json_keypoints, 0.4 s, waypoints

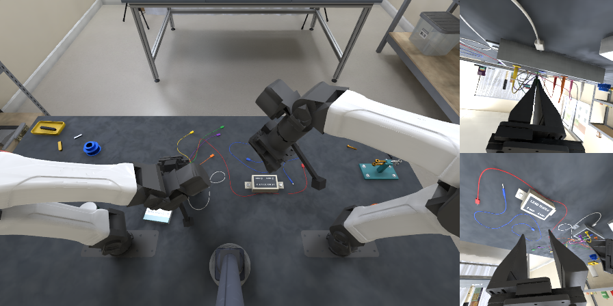R 235 -126 124, 23 23 -94, -70 71 0, 45. L 245 150 48, 84 10 -53, -13 99 -2, 4. Head 0 54. Camera -87 0 635, 58 0 -81, 0 -100 0
{"right": {"points": [207.4, -153.7, 237.3, 258.1, -148.7, 124.0, 212.7, -102.6, 124.1]}, "left": {"points": [143.8, 137.9, 111.6, 243.3, 161.8, 47.7, 246.4, 138.3, 48.2]}, "head": [0.001, 0.951]}

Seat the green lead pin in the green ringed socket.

{"right": {"points": [207.5, -153.6, 237.2, 257.9, -148.5, 123.8, 212.6, -102.8, 124.0]}, "left": {"points": [143.7, 137.3, 108.7, 243.6, 159.5, 45.2, 246.0, 139.7, 45.2]}, "head": [0.002, 0.951]}
